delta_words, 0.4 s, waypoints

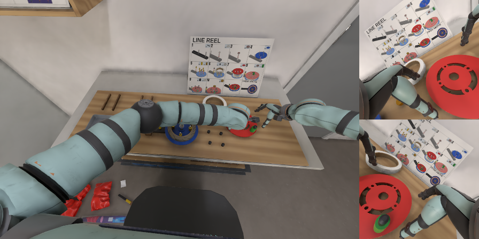R 384 526 364, -21 98 0, 1 0 100, 81, tips 13 -8 104, 18 84 106, 4 87 105. L 219 526 353, 21 98 2, 12 0 -99, 81, tips 12 8 104, 18 -84 106, 4 -87 105. Base. Camera 587, -1 83 56, 100 1 0

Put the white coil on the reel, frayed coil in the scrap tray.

R left 35 up 32 away 10 tipright 4 close 28t500517501i500492499m500483500 L left 30 up 55 near 9 tipaway 1 cw 15 tipleft 3 close 29t500482501i500508499m500518500
